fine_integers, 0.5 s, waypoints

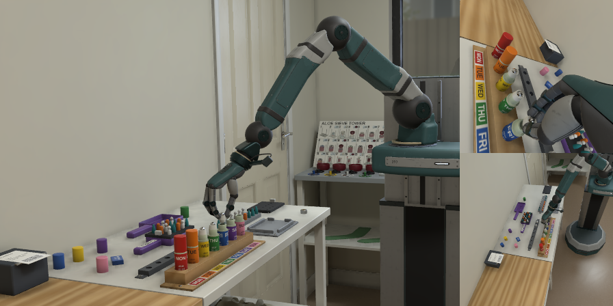R 523 -393 120, 2 -1 -100, 74 -67 2, 10, tips 15 34 124, 21 59 125, 5 59 124. Base. Camera 1925 463 487, -86 -50 -12, -50 86 -4
52315,-39251,12035,28488,12737,174,1035,1512,3376,12362,2060,5918,12519,452,5906,12421,0,0,0

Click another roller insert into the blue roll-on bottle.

52376,-39203,9518,28462,12804,179,0,1919,5464,11565,2054,4210,11815,452,5394,12203,2,0,-1
